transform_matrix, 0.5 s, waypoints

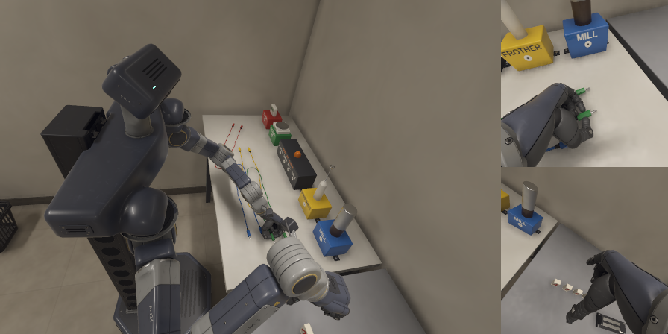R 460 -373 304, 0 0 -100, 100 0 0, 72, tips 15 -12 123, 16 105 124, 6 44 74, -10 40 66, -21 39 60. L 480 -36 -1, -4 -45 -89, -96 -23 16, 4, tips 17 -33 107, 18 -59 108, 6 -43 74, -10 -40 66, -22 -39 60. Base. Camera 211 -555 872, 17 73 -66, 98 -11 14
right matrix: 0.000 1.000 -0.002 0.460 1.000 0.000 0.003 -0.373 0.003 -0.002 -1.000 0.304; gripper: 0.072; thumb: 0.015 -0.012 0.123; index: 0.016 0.105 0.124; middle: 0.006 0.044 0.074; ring: -0.010 0.040 0.066; little: -0.021 0.039 0.060
left matrix: 0.276 -0.960 -0.039 0.480 -0.863 -0.230 -0.450 -0.036 0.423 0.157 -0.892 -0.001; gripper: 0.004; thumb: 0.017 -0.033 0.107; index: 0.018 -0.059 0.108; middle: 0.006 -0.043 0.074; ring: -0.010 -0.040 0.066; little: -0.022 -0.039 0.060
base: 0.000 0.000 0.000

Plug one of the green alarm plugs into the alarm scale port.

right index: 0.016 0.106 0.124
left matrix: 0.277 -0.960 -0.038 0.480 -0.863 -0.230 -0.450 -0.038 0.423 0.158 -0.892 -0.002; gripper: 0.000; thumb: 0.019 -0.043 0.101; index: 0.021 -0.048 0.102; middle: 0.006 -0.043 0.071; ring: -0.010 -0.040 0.063; little: -0.021 -0.039 0.057
